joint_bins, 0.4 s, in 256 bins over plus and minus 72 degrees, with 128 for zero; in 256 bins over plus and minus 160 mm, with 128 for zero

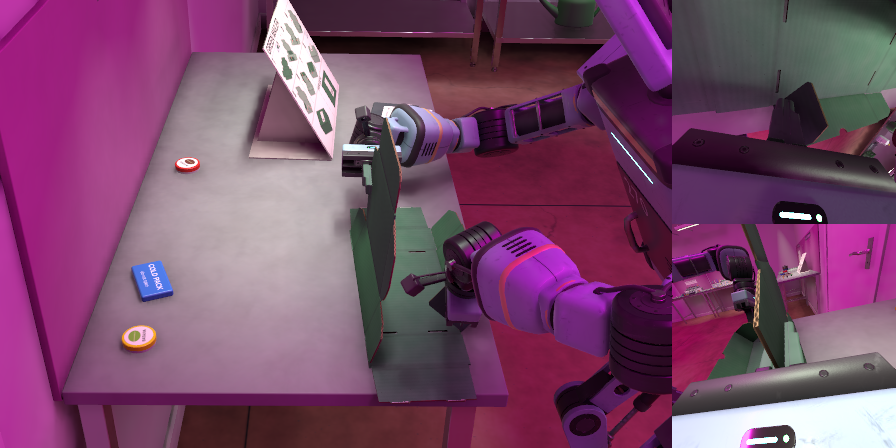R joints 68 40 -34 87 135 -62 -76, 560 -146 150, 9 100 0, 100 -9 1, 4. L joints 123 44 -105 113 101 -54 57, 454 98 48, -2 -44 -90, -11 -89 44, 0. Torso joints 402. Base. Camera 742 1122 888, -8 -84 -54, -100 8 2

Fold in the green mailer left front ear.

128 128 128 128 128 128 128 0 128 127 128 128 128 128 128 1 128 128 128 128
